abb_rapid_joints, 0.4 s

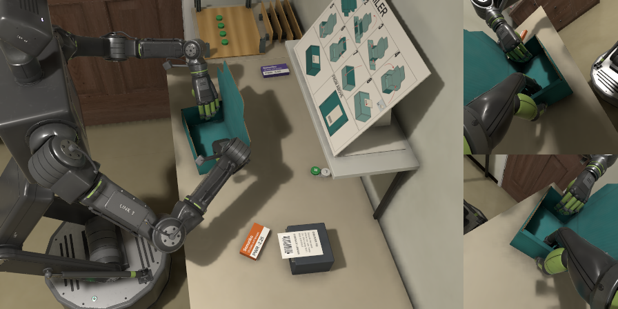R joints 40 29 -39 88 75 -82 -53, 470 -109 29, 0 0 -100, 3 100 0, 3, tips 15 40 122, 19 58 124, 4 59 124, -13 59 121, -28 59 110. L joints 45 32 -43 87 81 -81 -54, 477 120 43, -1 0 -100, 0 100 0, 14, tips 16 -40 121, 21 -68 124, 4 -69 124, -12 -70 120, -27 -70 109. Torso joints 397. Base. Camera 204 -891 1184, 22 56 -80, 94 -33 2
T_ROB_R: MoveAbsJ [39.9,28.8,-39.1,88.2,75.1,-81.9,-52.9], vmax, fine, tool0;
T_ROB_R: g_MoveTo 3.4;
T_ROB_R: Set_thumb [14.8,39.9,122.2];
T_ROB_R: Set_index [19.2,58.0,123.9];
T_ROB_R: Set_middle [4.3,58.6,123.8];
T_ROB_R: Set_ring [-12.7,59.2,120.5];
T_ROB_R: Set_little [-27.9,58.9,109.6];
T_ROB_L: MoveAbsJ [44.6,31.8,-43.4,86.6,81.0,-80.9,-54.4], vmax, fine, tool0;
T_ROB_L: g_MoveTo 13.6;
T_ROB_L: Set_thumb [16.0,-39.6,121.4];
T_ROB_L: Set_index [20.8,-67.6,124.5];
T_ROB_L: Set_middle [4.1,-68.9,124.2];
T_ROB_L: Set_ring [-11.9,-69.5,120.4];
T_ROB_L: Set_little [-26.9,-69.7,108.7];
Set_torso [397.2];
Set_base [0.0,0.0,0.0];

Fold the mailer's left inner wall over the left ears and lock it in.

T_ROB_R: MoveAbsJ [39.6,28.6,-39.4,87.6,74.7,-81.6,-53.1], vmax, fine, tool0;
T_ROB_R: g_MoveTo 0.0;
T_ROB_R: Set_thumb [19.3,69.7,107.0];
T_ROB_R: Set_index [20.0,41.5,116.8];
T_ROB_R: Set_middle [4.4,50.7,120.6];
T_ROB_R: Set_ring [-12.4,56.7,119.6];
T_ROB_R: Set_little [-27.9,58.0,109.4];
T_ROB_L: MoveAbsJ [44.6,31.7,-43.4,86.5,81.0,-81.0,-54.3], vmax, fine, tool0;
T_ROB_L: g_MoveTo 0.3;
T_ROB_L: Set_thumb [19.0,-65.5,108.4];
T_ROB_L: Set_index [20.4,-50.5,119.4];
T_ROB_L: Set_middle [4.1,-60.4,122.0];
T_ROB_L: Set_ring [-11.9,-65.5,120.5];
T_ROB_L: Set_little [-27.6,-67.2,108.8];
